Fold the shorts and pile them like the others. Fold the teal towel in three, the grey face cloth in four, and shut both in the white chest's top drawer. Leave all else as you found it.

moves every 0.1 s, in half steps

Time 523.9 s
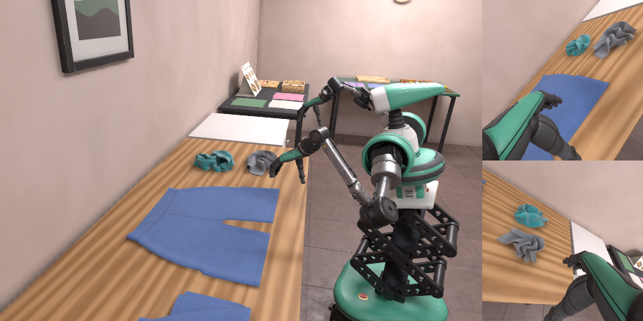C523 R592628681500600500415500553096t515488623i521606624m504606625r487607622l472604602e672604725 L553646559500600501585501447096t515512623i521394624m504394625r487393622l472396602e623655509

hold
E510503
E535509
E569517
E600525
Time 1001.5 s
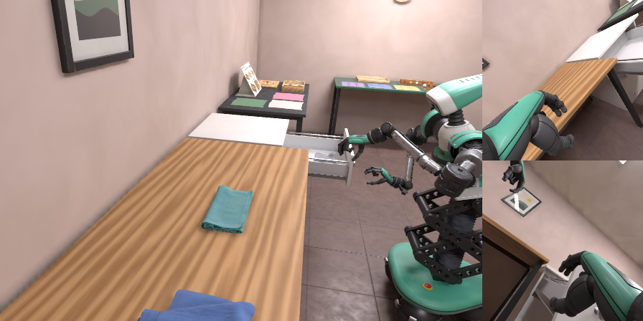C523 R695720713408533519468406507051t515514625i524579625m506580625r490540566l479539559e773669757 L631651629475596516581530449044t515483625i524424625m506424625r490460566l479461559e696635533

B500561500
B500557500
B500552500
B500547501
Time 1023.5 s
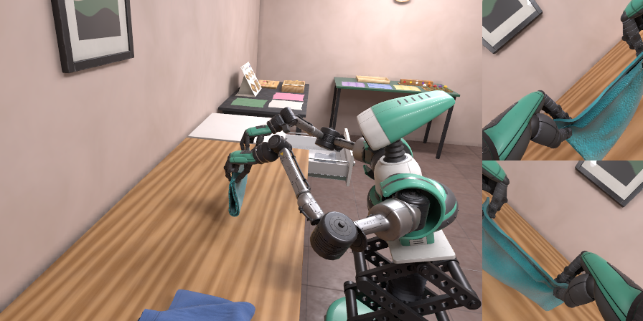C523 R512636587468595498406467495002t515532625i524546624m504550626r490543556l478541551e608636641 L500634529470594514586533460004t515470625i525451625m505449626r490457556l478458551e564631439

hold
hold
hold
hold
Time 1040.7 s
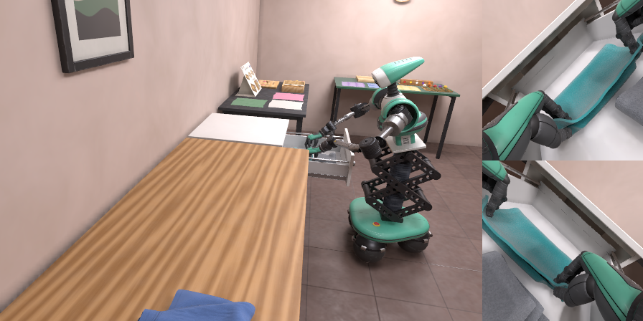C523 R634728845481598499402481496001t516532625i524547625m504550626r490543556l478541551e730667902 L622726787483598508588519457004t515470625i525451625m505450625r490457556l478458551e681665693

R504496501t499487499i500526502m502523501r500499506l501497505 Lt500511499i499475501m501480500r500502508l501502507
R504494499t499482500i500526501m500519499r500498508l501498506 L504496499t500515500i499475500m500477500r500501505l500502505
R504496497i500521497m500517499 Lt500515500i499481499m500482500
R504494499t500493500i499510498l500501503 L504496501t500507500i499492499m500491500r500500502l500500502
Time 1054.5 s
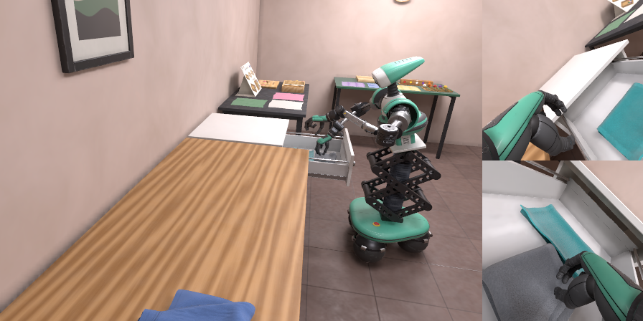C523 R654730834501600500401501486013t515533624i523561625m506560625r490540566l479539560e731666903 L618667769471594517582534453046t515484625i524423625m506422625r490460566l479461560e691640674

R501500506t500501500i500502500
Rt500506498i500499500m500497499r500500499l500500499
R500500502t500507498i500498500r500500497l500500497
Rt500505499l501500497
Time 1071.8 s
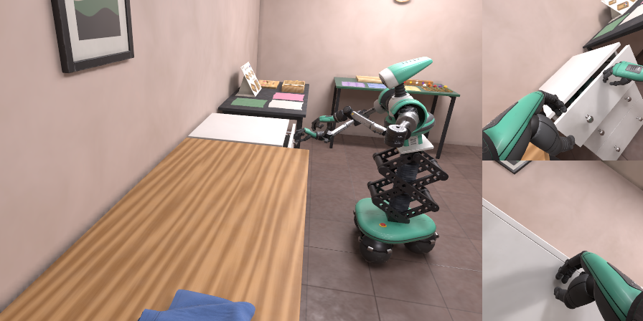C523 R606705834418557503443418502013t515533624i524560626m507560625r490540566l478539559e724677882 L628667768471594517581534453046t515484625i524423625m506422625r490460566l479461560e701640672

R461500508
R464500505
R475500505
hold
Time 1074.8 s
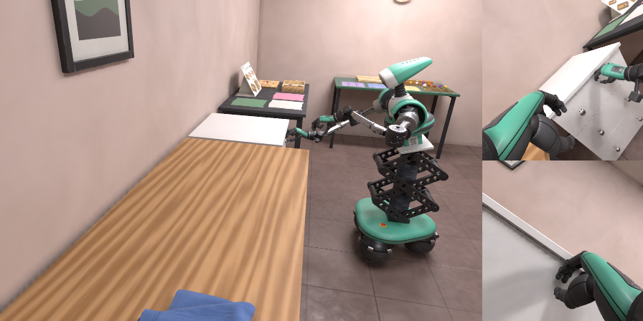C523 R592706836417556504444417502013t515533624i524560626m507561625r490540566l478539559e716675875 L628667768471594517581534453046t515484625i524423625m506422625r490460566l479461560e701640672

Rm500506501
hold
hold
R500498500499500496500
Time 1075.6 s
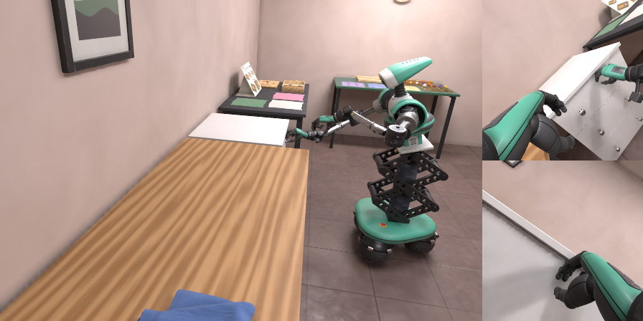C523 R593707836419558503442419503015t515533624i524560626m506565626r490540566l478539559e717676875 L628667768471594517581534453046t515484625i524423625m506422625r490460566l479461560e701640672

R500516500m500499500
R500510500m500499500
Rm500498499
Rm500497499
hold
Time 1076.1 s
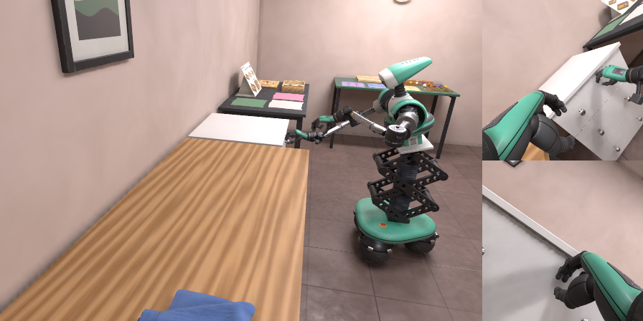C523 R593709836419558503442419503014t515533624i524560626m506562626r490540566l478539559e717676874 L628667768471594517581534453046t515484625i524423625m506422625r490460566l479461560e701640672

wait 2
R498500500
R496500501
R494498501
R494498501
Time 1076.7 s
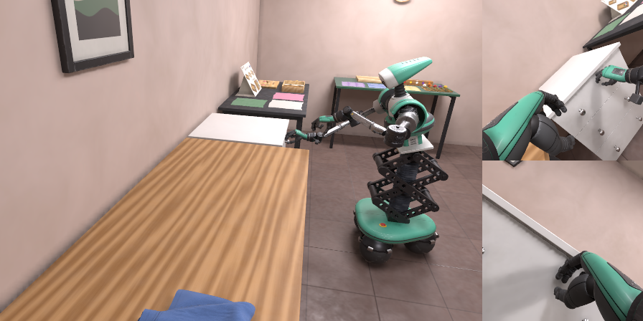C523 R592709836419558503442419503013t515533624i524560626m506561625r490540566l478539559e716676874 L628667768471594517581534453046t515484625i524423625m506422625r490460566l479461560e701640672

hold
R494500501
R492500502500498500500
R493500504
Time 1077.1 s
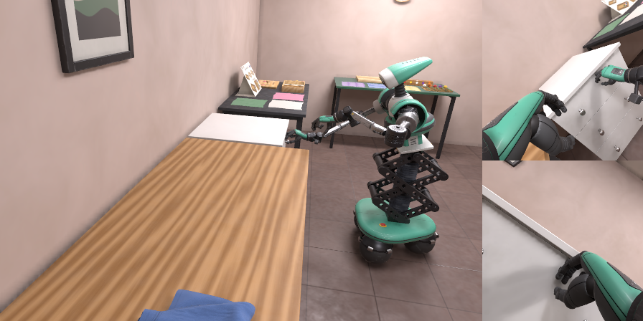C523 R591709836419558503442419502012t515533624i524560626m506559625r490540566l478539559e716676873 L628667768471594517581534453046t515484625i524423625m506422625r490460566l479461560e701640672

R493502504500500500500m500503501
R493502504
R490502502500500500500m500505502
R489502504
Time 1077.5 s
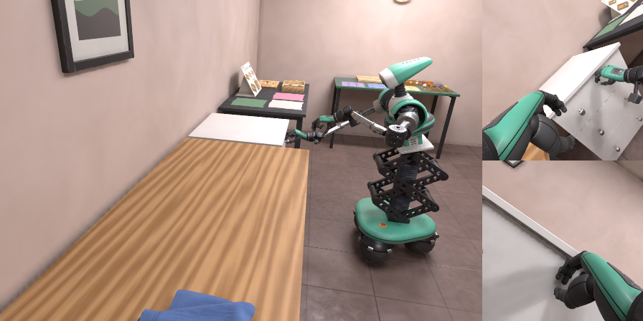C523 R591709836418557503443418502011t515533624i524560626m506557624r490540566l478539559e715676873 L628667767470594517581534453046t515484625i524423625m506422625r490460566l479461560e701640672

R489502504m500507503
R487504505m500508503
R498502500i500501500m500509503
Rm500510504
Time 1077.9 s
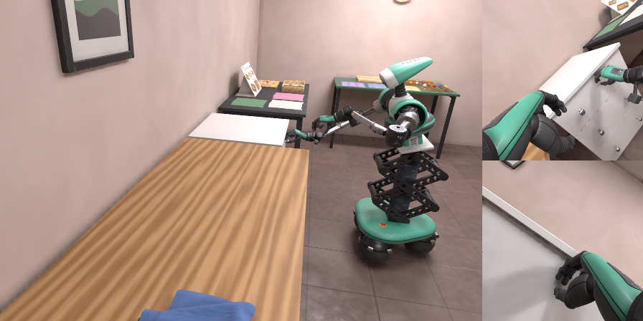C523 R591709836418557503443418502010t515533624i524560625m506556623r490540566l478539559e716676873 L628666767470594517581534453046t515484625i524423625m506422625r490460566l479461560e701640672

R496502503m500510504
R496500503500500500500
R495500503m501509503
Rm501509502
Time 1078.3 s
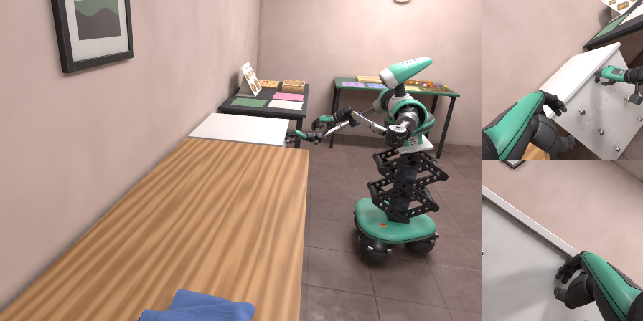C523 R591709836418557503443418502012t515533624i524561626m506559625r490540566l478539559e716676873 L628667768471594517581534453046t515484625i524423625m506422625r490460566l479461560e701640672

R500500502t500496500i500504500m501514502
R518498498500500498500t500490500i500510500m500521501
R533496493t500485500i500514500m500528500
R543494491502500498500t500483500i500517500m499529498
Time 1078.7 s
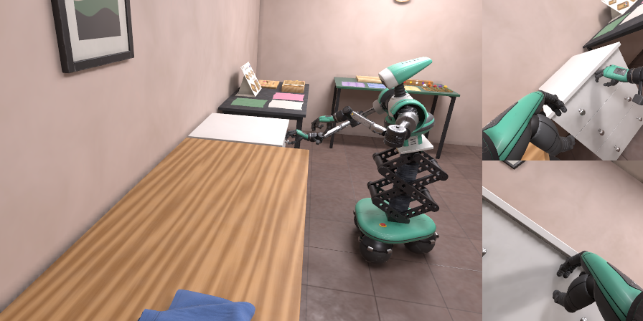C523 R594709836418557503443418502036t515524624i524570626m506579626r490540566l478539559e718677875 L628667768471594517581534453046t515484625i524423625m506422625r490460566l479461560e701640672

R547492493501500496500t500486500i500514500m500511499
R549488498500498492500t500491500m500498500
R549480502498498490500m500492501e529486545
R552474506500498490500e528478547
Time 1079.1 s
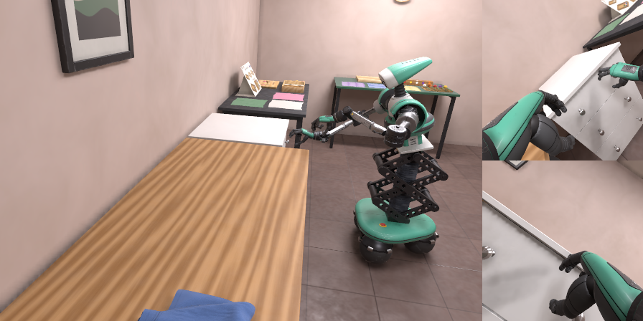C523 R604707835421561502439421502061t515510624i524584626m506587625r490540566l478539559e724677883 L628667768471594517581534453046t515484625i524423625m506422625r490460566l479461560e701640672

R553468510500498490500
R553468512500498488500m500499500
R550466514499498486500
R548464515501498484500
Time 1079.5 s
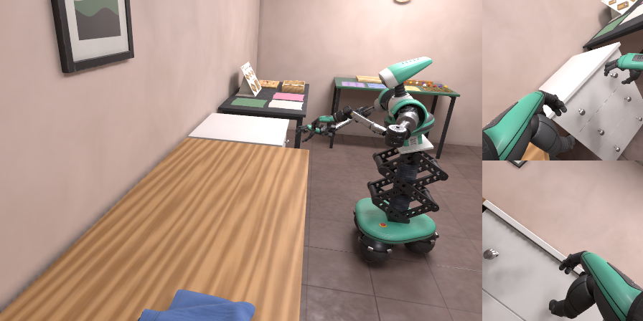C523 R615701837426567501433426501060t515509624i524584626m506585626r490540566l478539559e731671892 L628667768471594517581534453046t515484625i524423625m506422625r490460566l479461560e701640672

R546462515501496484500
R544462518500496482500
R543462520500496482500
R541462520500496482500
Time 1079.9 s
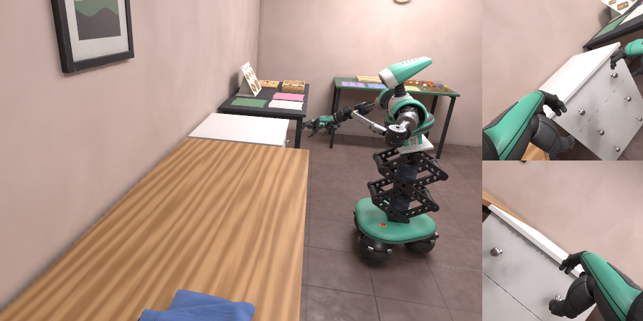C523 R624694841435576500424435499060t515509624i524584626m506585626r490540566l478539559e736663900 L628667768471594517581534453046t515484625i524423625m506422625r490460566l479461560e701640672

R539462521500496482500e521446535
R537462521500496482500
R535462524501496484500
R533462524501496484500
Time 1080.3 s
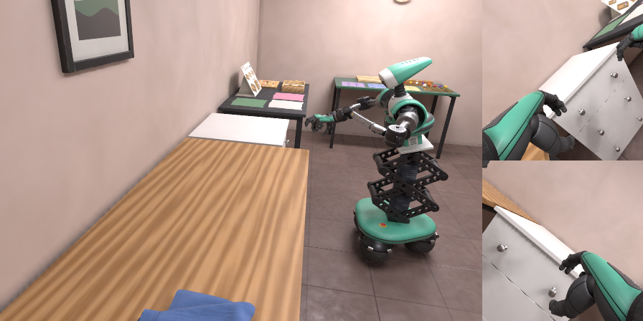C523 R631687845443582499418443498060t515509624i524584626m506585626r490540566l478539559e741653907 L628667768471594517581534453046t515484625i524423625m506422625r490460566l479461560e701640672

R529462523501498485500
R527464521499498486500
R520472518500498488500
R513482512
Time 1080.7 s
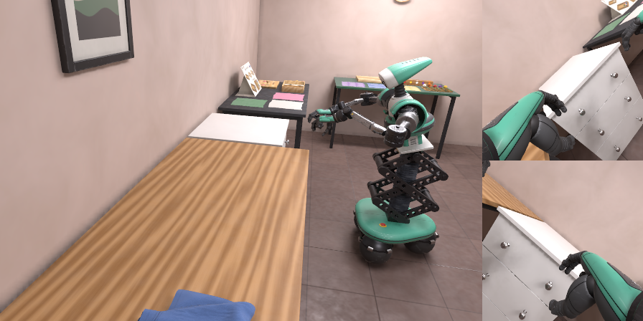C523 R638679850453588498412452496060t515509624i524584626m506585626r490540566l478539559e746646910 L628667768471594517581534453046t515484625i524423625m506422625r490460566l479461560e701640672

hold
hold
hold
hold
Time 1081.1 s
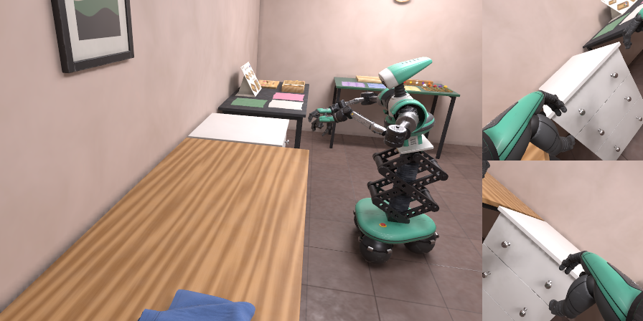C523 R639679850453588498412453496060t515509624i524584626m506585626r490540566l478539559e746645910 L628667768471594517581534453046t515484625i524423625m506422625r490460566l479461560e701640672

hold
hold
hold
hold
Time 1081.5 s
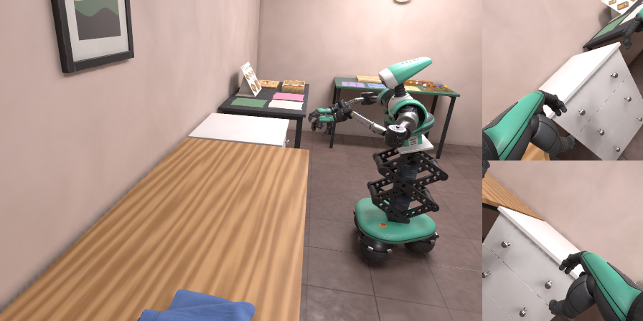C523 R639679850453588498412453496060t515509624i524584626m506585626r490540566l478539559e746645910 L628667768471594517581534453046t515484625i524423625m506422625r490460566l479461560e701640672

done
